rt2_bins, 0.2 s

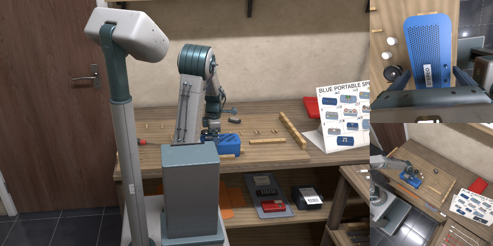R 388 -157 87, 0 0 -100, -100 2 0, 110. Base. Camera -734 58 820, 87 -7 -49, -10 -99 -2

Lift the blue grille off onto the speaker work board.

0 128 128 128 127 130 128 93 128 128 128
